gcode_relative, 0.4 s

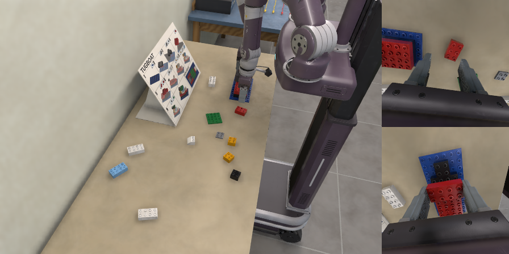R 264 -194 78, -1 0 -100, -100 -2 1, 62. L 245 -2 84, -1 0 -100, 2 100 0, 53. Base. Camera 200 1094 954, 18 -68 -71, -96 -27 2

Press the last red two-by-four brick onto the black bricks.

T1 G91 G1 X0.4 Y0.0 Z-0.2 A0.0 B0.0 C0.0 S52.0
T2 G91 G1 X-2.1 Y16.1 Z-20.9 A-0.2 B0.3 C-9.8 S53.4
